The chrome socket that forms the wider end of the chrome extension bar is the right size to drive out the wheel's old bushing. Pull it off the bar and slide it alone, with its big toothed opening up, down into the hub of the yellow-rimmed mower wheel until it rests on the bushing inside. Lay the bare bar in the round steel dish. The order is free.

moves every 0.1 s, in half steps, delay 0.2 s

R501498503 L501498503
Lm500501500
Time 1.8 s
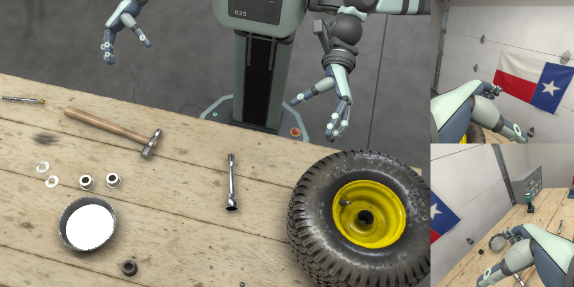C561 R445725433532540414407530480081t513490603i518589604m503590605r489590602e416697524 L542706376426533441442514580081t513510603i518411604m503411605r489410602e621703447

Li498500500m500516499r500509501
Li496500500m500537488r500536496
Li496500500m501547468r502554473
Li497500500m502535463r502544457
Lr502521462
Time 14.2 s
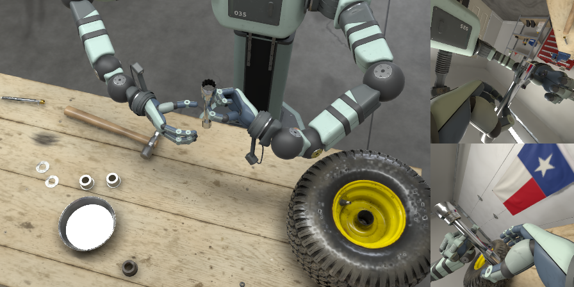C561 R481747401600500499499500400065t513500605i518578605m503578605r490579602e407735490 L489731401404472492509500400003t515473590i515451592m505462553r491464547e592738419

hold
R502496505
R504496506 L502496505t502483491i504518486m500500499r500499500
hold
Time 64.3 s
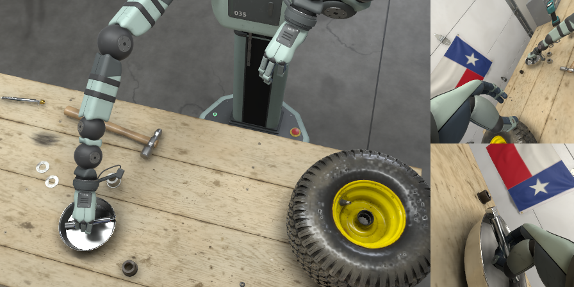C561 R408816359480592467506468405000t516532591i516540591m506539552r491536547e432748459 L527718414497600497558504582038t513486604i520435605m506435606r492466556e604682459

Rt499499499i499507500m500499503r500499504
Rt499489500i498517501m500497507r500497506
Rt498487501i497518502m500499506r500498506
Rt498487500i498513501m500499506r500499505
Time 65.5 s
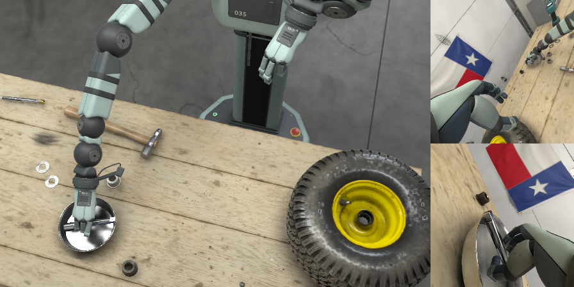C561 R408812360480593468506468405017t514518591i514560592m505537565r491534555e430742461 L527718413497600497558504582038t513486604i520435605m506435606r492466556e604682459

R520420545
R522422551m500499497
R524428551
R521436548
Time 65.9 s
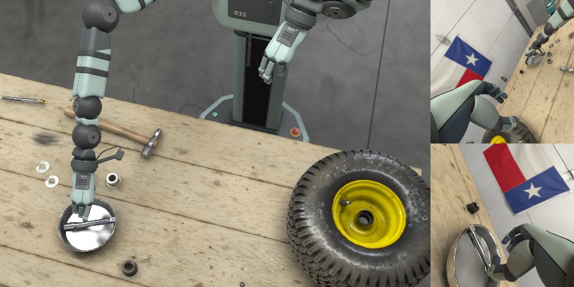C561 R411798366480592467506468406017t514519591i514560592m506537565r491534555e426727466 L527718414497600497558504582038t513486604i520435605m506435606r492466556e604682460

R519446541e487456540
R517458536e490468533
R514466528e494476524
R508478517
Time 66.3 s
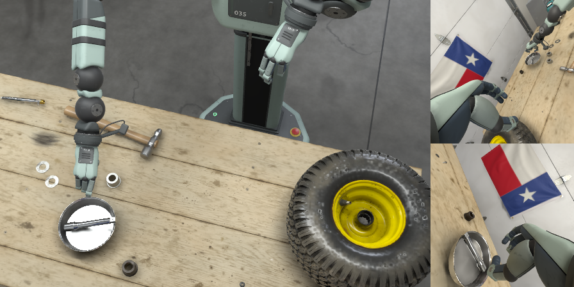C561 R416784377480592467506468406017t514519591i514560592m505536562r491534555e421711479 L527718414497600497558504582038t513486604i520435605m506435606r492466556e604682459

hold
hold
hold
hold
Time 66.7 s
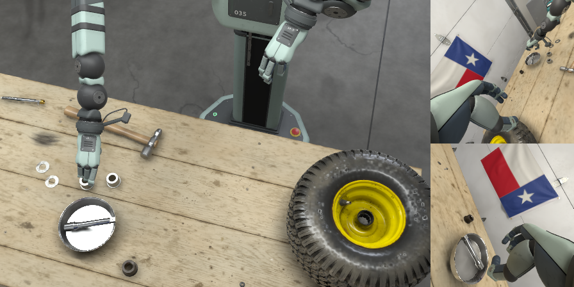C561 R417780380481592467506468405017t514519591i514560592m505536562r491534555e421709481 L527718414497600497558504582038t513486604i520435605m506435606r492466556e604682459

R503498503
hold
hold
hold
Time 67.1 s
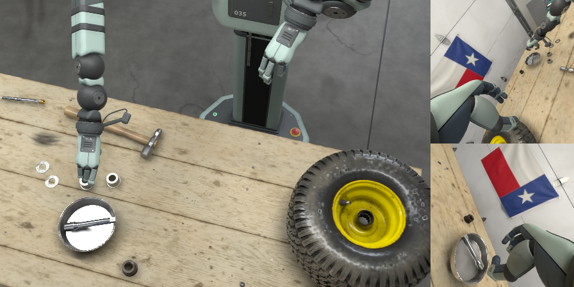C561 R417780380481593467506468405017t514519591i514560592m505536562r491534555e421709481 L527718413497600497558504582038t513486604i520435605m506435606r492466556e604682459

hold
hold
hold
hold
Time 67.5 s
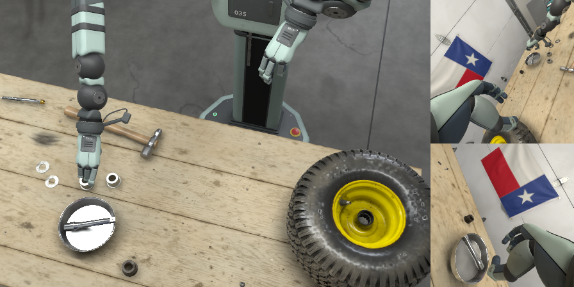C561 R417780380481593467506468405017t514519591i514560592m505536562r491534555e421709481 L527718414497600497558504582038t513486604i520435605m506435606r492466556e604682459

hold
hold
hold
hold
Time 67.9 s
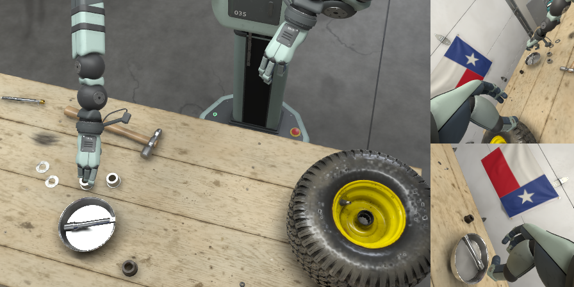C561 R417780380481593467506468405017t514519591i514560592m505536562r491534555e421709481 L527718414497600497558504582038t513486604i520435605m506435606r492466556e604682459

done
